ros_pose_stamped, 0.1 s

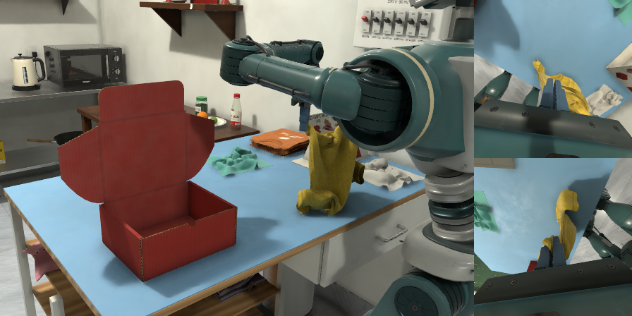R 403 -195 229, 10 28 -95, -93 -32 -19, 3. L 432 -20 245, 4 -7 -100, 41 -91 8, 3. Base. Camera -373 894 570, 72 -60 -33, -63 -78 3
right_pose: {position: {x: 0.4032, y: -0.1948, z: 0.2288}, orientation: {x: -0.810, y: 0.567, z: 0.041, w: 0.145}}
right_gripper: {position: 0.0035}
left_pose: {position: {x: 0.4320, y: -0.0196, z: 0.2447}, orientation: {x: 0.976, y: 0.212, z: 0.012, w: 0.036}}
left_gripper: {position: 0.0026}
base: {forward: 0.0000, left: 0.0000, turn_left: 0.000}

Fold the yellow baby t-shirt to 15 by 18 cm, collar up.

right_pose: {position: {x: 0.4238, y: -0.1988, z: 0.2558}, orientation: {x: -0.849, y: 0.510, z: 0.019, w: 0.139}}
right_gripper: {position: 0.0000}
left_pose: {position: {x: 0.4186, y: -0.0209, z: 0.2696}, orientation: {x: 0.965, y: 0.259, z: 0.014, w: 0.049}}
left_gripper: {position: 0.0000}
base: {forward: -0.0001, left: 0.0001, turn_left: 0.000}
